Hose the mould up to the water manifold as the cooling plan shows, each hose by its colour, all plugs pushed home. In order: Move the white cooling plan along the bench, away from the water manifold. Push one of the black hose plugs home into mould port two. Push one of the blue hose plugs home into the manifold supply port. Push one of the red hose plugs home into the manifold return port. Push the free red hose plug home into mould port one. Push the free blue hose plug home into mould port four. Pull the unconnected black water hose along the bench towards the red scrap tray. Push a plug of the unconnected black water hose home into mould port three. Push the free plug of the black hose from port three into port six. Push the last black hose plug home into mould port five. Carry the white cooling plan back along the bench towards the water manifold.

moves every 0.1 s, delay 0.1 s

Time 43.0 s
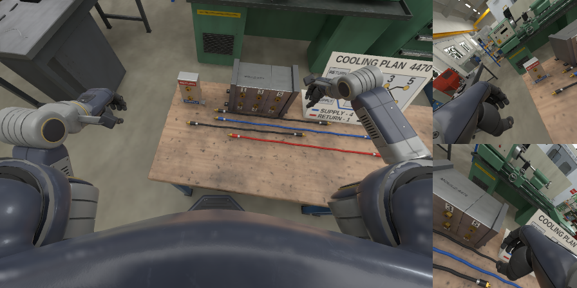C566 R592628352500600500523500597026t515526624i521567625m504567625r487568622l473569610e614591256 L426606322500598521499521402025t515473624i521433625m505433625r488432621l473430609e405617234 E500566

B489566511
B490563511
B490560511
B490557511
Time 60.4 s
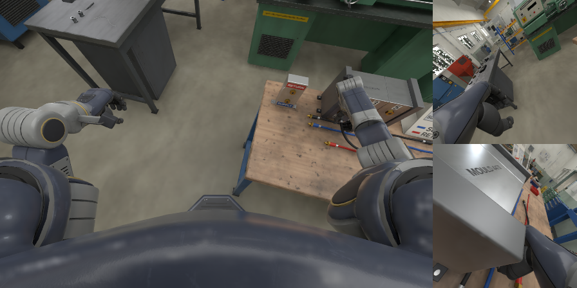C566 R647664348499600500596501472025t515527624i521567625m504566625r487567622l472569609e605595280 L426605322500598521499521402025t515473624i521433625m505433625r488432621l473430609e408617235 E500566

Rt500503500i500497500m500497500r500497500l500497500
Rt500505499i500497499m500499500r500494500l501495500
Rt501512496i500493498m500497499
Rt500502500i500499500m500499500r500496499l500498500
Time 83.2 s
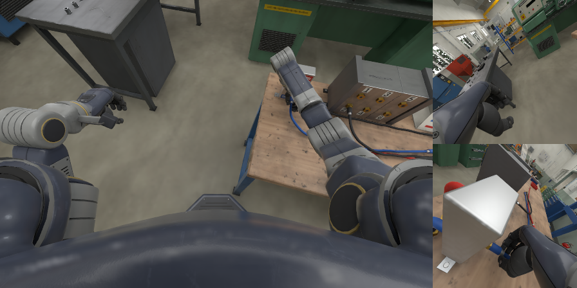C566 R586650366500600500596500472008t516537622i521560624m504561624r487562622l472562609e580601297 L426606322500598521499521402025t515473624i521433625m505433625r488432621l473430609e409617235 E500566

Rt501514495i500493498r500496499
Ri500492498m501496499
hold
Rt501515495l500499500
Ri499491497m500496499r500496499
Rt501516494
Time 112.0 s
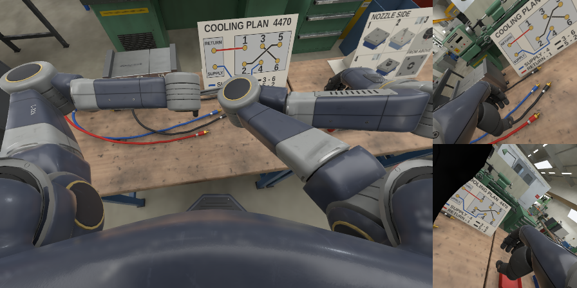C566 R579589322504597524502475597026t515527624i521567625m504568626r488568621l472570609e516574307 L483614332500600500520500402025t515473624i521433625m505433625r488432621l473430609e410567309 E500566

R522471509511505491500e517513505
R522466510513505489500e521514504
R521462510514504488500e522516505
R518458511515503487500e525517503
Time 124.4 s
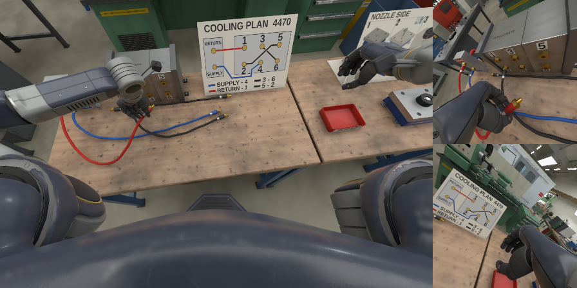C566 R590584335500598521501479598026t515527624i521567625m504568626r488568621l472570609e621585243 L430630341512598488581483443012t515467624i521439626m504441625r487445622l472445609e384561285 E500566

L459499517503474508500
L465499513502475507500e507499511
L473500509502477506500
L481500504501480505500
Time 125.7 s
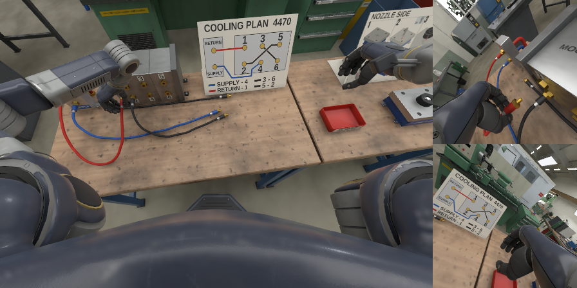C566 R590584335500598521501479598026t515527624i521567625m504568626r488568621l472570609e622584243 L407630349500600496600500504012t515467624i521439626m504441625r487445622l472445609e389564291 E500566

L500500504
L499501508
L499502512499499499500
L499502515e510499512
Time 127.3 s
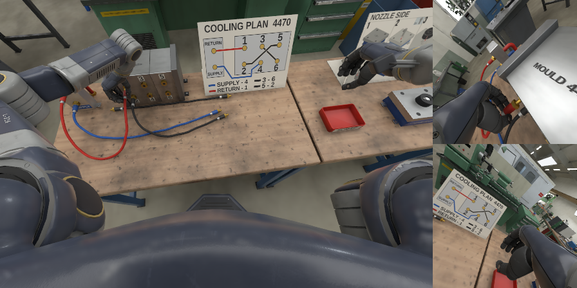C566 R590584335500598521501479598026t515527624i521567625m504568626r488568621l472570609e622585244 L406632364501600494600499505011t513467624i521440625m504441625r487444623l472445609e397565301 E500566

hold
hold
hold
L500498505500500500500t505473489i499516494m500509496r500503499
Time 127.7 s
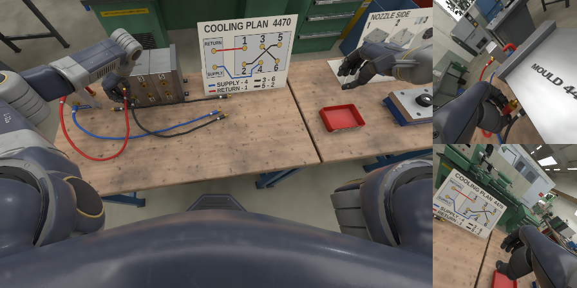C566 R590584335500598521501479598026t515527624i521567625m504568626r488568621l472570609e622585243 L406633364501600494600499505011t513467624i521440625m504441626r487445623l472445609e397565301 E500566

L501498508499501500500t506468486i499519493m500510495
L501498510t507467485m501511495l500501500
L501497512i499520492
L500496514t508468485m502513495r501504499l500501500
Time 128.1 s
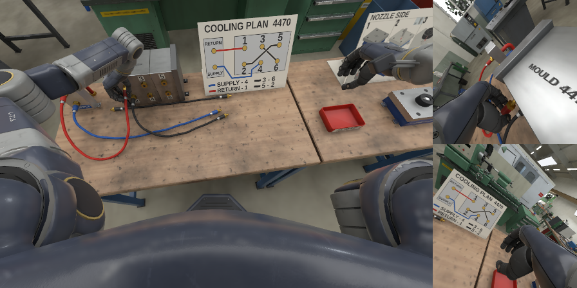C566 R590584335500598521501479598026t515527624i521567625m504568626r488568621l472570609e622585244 L406633367501600493600499504000t514458622i520446624m503441626r487446622l472445609e399565303 E500566

L501499507t504481490r501505498l500501500
L500499502t504487495i501511496m500503499
L500498500t503494499i502507498m500501500r500503499l500501500
Lt502496499r500501500l500502500
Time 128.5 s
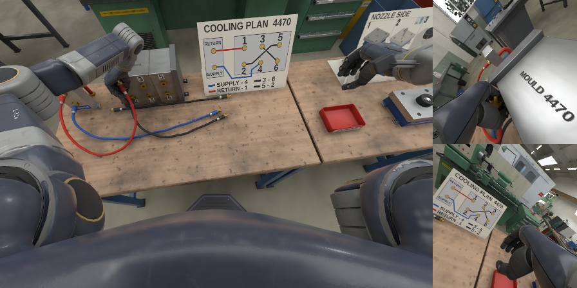C566 R590584335500598521501479598026t515527624i521567625m504568626r488568621l472570609e621585243 L406632369501600493600500504000t514453620i520446624m504448624r488449621l472447609e401565303 E500566

Lm500502500
Lt502494498i499507498r501502499
hold
Ll501501500
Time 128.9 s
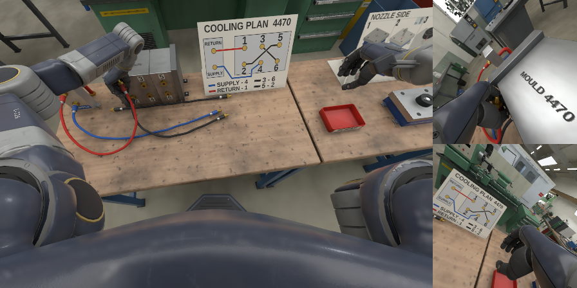C566 R590584335500598521501479598026t515527624i521567625m504568626r488568621l472570609e621585243 L407632370501600493600500504000t515455622i521447625m504448624r488450621l472448609e402565304 E500566

L498500494t502492497i499507497m500502499r500501500
L497500489
L498500488
L498500490
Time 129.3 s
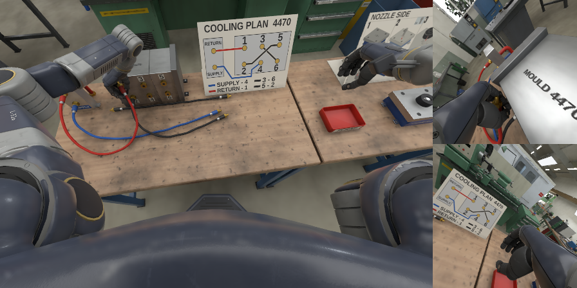C566 R590584335500598521501479598026t515527624i521567625m504568626r488568621l472570609e621585243 L406632368501600493600500504000t515455622i521447625m504449624r488450622l473449609e400565302 E500566

Lr500502499
Le501496502
L500499499
hold
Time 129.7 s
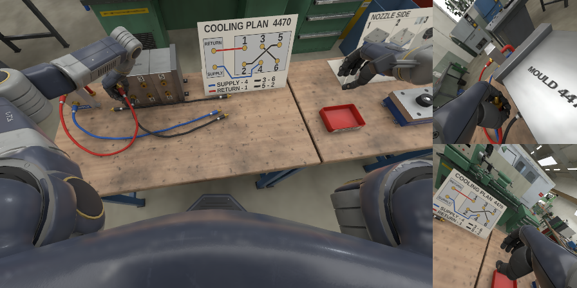C566 R590584335500598521501479598026t515527624i521567625m504568626r488568621l472570609e622585243 L406632366501600493600500504000t515455622i521447625m504449624r487450621l473449609e399564301 E500566

L500497498
L500493498
L500488497t502493497
L500485496t501499499i500502499m500498500r500496500l499496501
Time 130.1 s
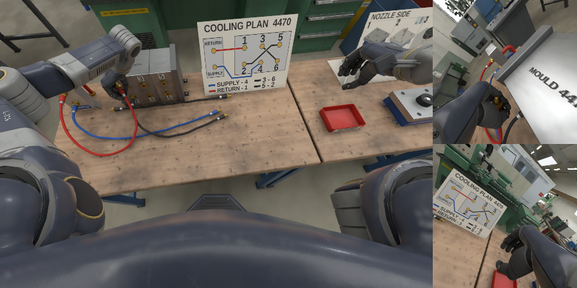C566 R590584335500598521501479598026t515527624i521567625m504568626r488568621l472570609e622585243 L406630365501600493600500504000t515455622i521447625m504449624r487450621l473449609e398563301 E500566

L500485496t501510502i500493501m500490501r500492500l499489501
L500490497t500517503i500487501m500486501r500485501l500482500
Lt500516503i500487501m500487501r500489501l500487500
Lt500510501m500493500r500490500l501492499
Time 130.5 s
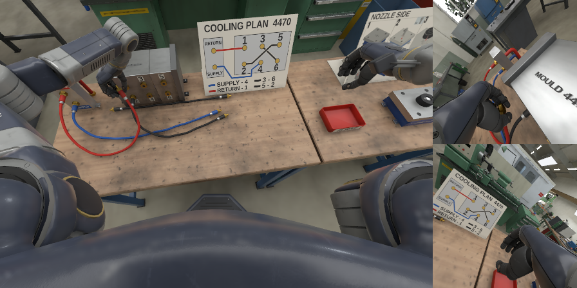C566 R590584335500598521501479598026t515527624i521567625m504568626r488568621l472570609e622585243 L406626364501600493600500504015t515467624i521438626m504437625r487439622l472435610e397561300 E500566

Lt500504500i500497500
hold
hold
hold
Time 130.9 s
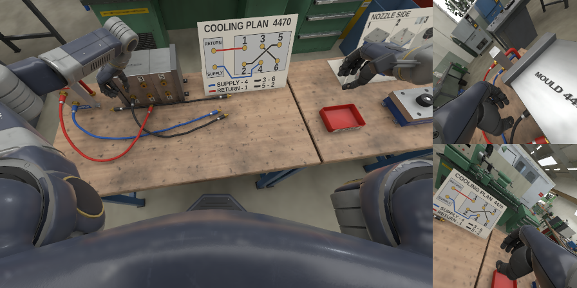C566 R590584335500598521501479598026t515527624i521567625m504568626r488568621l472570609e622585243 L406626364501600493600500504026t515474624i521433626m504433625r487432621l473430609e397561300 E500566

L500505496501498500500
L501509494502496500500
L501511493503496500500
L501511493503496501500
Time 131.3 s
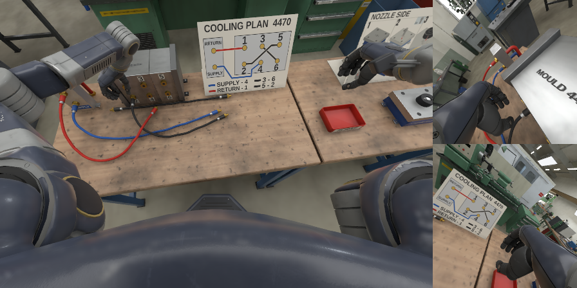C566 R590584335500598521501479598026t515527624i521567625m504568626r488568621l472570609e622585243 L406628363501600495600499508026t515474624i521433626m504432625r487432621l473430609e397562300 E500566

L501512493503495501500
L501510493503496500500
L501506495502498500500
hold
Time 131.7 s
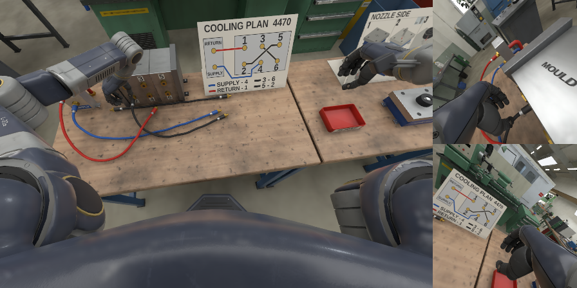C566 R590584335500598521501479598026t515527624i521567625m504568626r488568621l472570609e622585243 L407633361501600499599500513026t515474624i521433626m504432625r487432621l473430609e396566298 E500566

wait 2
L499500499t500497500i500502500r500505500l500504500
Lt500492499i500505499m500502500
Lt500496500i500504500m500503500r500502500l500502500
L499499499t500496499i500503499m500501500r500501500l500501500
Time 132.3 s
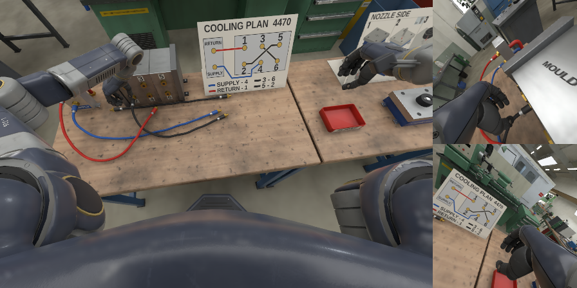C566 R590584335500598521501479598026t515527624i521567625m504568626r488568621l472570609e622585243 L407633361500600500599500514022t515471624i521435625m504433625r487436622l473433609e396566298 E500566

Lt501489497i500506498m500503499
Lt500499500i500501500m500501500
Lt500496499i500502500m500502500r500505500l500505500
Lt499502502i500501502m500504501l500504500
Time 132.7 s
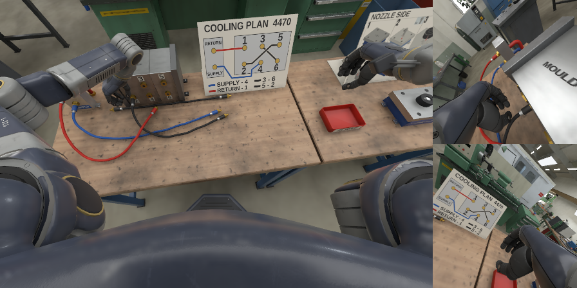C566 R590584335500598521501479598026t515527624i521567625m504568626r488568621l472570609e622585243 L406633361500600500599500514009t516462623i521440624m504436625r487436622l473434609e396566298 E500566

Li500503500r500505500l500504500
Lt500500501i500504500m500505500r500505500l500504500
Lt500496500i500506500m500506500r500505500l500504500
Li500504500m500506500r500505500l500504500
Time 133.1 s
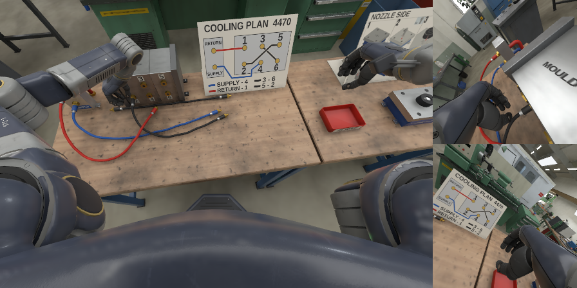C566 R590584335500598521501479598026t515527624i521567625m504568626r488568621l472570609e622585243 L406633361500600500599500514008t515464624i521442625m504440626r487443622l472440609e396566298 E500566

Lt500496500i500505500m500506500r500505500l500504500
Lt500496500i500504500m500505500r500503500l500504500
Lt500497499i500502499m500502499l500503500
Lt501488496i499507497m500504498l500502500
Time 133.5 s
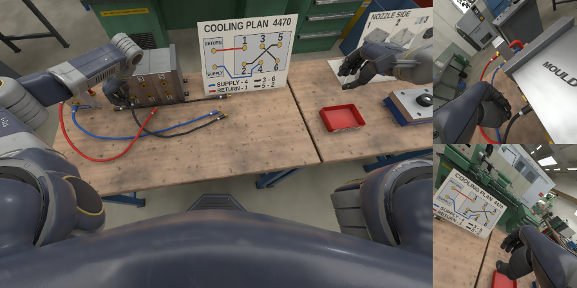C566 R590584335500598521501479598026t515527624i521567625m504568626r488568621l472570609e622585243 L406633361500600500599500514000t515460624i521447626m504448626r487449622l472445609e396566298 E500566

Lt502481492i499511495m500506497
Lt501489496i499507498m500503499
Lt501498499i500504499m501500500
Li500503499m501500500
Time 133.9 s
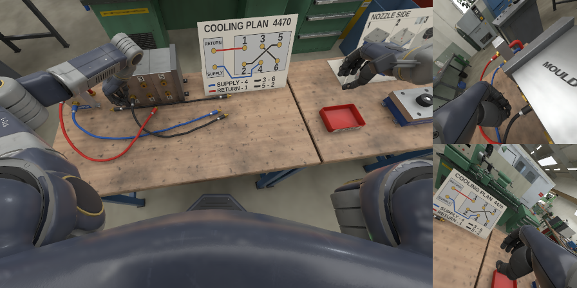C566 R590584335500598521501479598026t515527624i521567625m504568626r488568621l472570609e622585243 L406633361500600500599500514000t514456623i521448626m504450625r487449622l472447609e396566298 E500566

Lt501498499
hold
Lt500497499
L500500499
L502500499499502500500t500502500i500498500m499496500r500496500l500496501e502496503
L505501499498506500500t500512501i501489501m500489501r500487500l499491501
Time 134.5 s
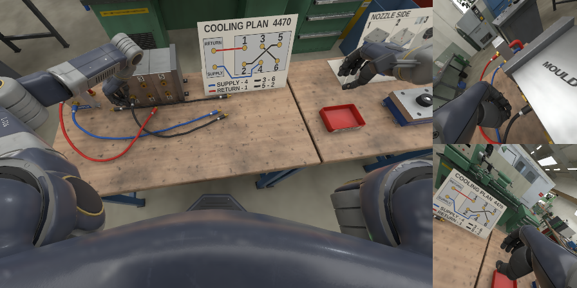C566 R590584335500598521501479598026t515527624i521567625m504568626r488568621l472570609e622585243 L407633361500600500599500513000t515458624i522448626m504450625r487449622l472447609e396566298 E500566

L508501499497510500500t500517501i500483501m500483501r500483500l500484500
L511502498495513500500t500515501i499485500m500485501
L515503498494518500500t500508500i499493499m500492500r500493500l501492499
L518504499493521500500l501496500
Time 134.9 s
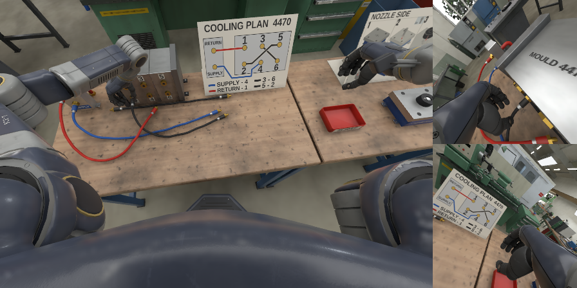C566 R590584335500598521501479598026t515527624i521567625m504568626r488568621l472570609e622584243 L411634360500600493600500497028t515474625i521432626m504432626r487432622l472431609e396565299 E500566

L520508498492523501500l500498500e507498507
L520512498491524502500e509497509
L518514498492523503500
L517514498494520503500
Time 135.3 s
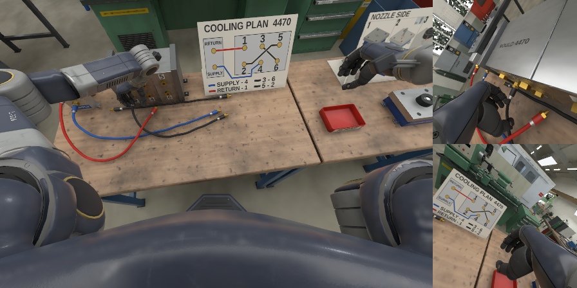C566 R590584335500598521501479598026t515527624i521567625m504568626r488568621l472570609e622584243 L419638360493598482593500463030t515476624i521431625m504431626r487430622l472429609e398564301 E500566

L514512498495517503500
L511510498496514502500
L507507499497509502500
L504505499499506501500
